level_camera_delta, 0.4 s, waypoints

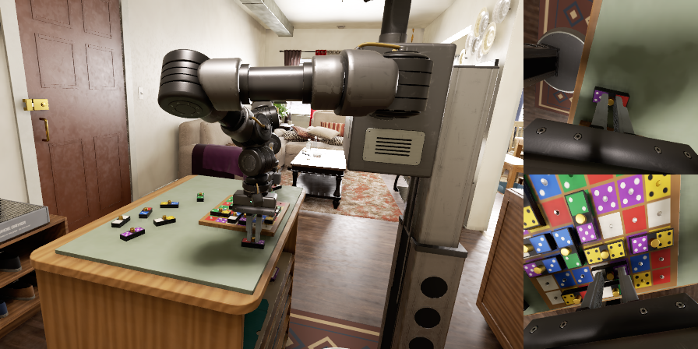R 32 361 990, 1 100 0, 26 0 96, 26. L -4 372 763, 0 100 0, -99 0 16, 11. Base. Camera 413, 1 25 97, 100 -5 0

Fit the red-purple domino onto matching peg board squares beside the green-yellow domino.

R499485500 L500481500500500500490
